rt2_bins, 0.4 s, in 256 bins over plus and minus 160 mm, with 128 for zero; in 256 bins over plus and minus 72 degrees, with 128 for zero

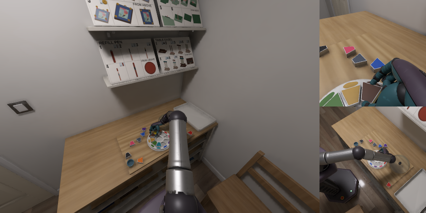R 591 -166 60, -35 46 -82, 79 61 0, 21, tips 15 21 124, 15 69 125, 7 45 63, -10 42 56, -22 42 51. Base. Camera 18 107 831, 69 -41 -59, -51 -86 0

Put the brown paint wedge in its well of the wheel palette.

0 129 130 126 128 128 128 240 128 128 128 128 128 128 128 128 128 128 128 128 128 128 128 128 128 128
